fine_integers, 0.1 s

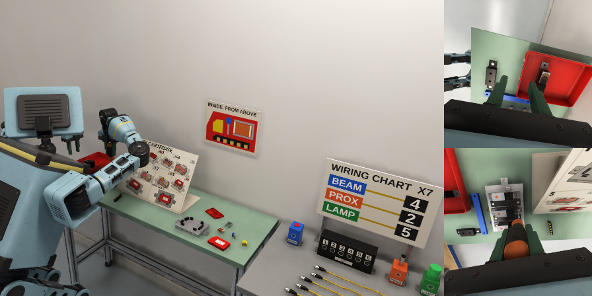R 480 -9 193, 0 1 -100, 18 -98 -1, 29. L 464 269 131, 0 0 -100, 100 0 0, 40. Base. Camera -694 -1318 979, 81 44 -40, 50 -86 6
48001,-861,19272,-31212,-2795,41,2890,46436,26925,13127,22152,22243,39,3978,0,0,0

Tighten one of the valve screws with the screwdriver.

47997,-851,19172,-29733,-10161,4,0,46439,26902,13155,22165,22256,22,3978,-4,16,6
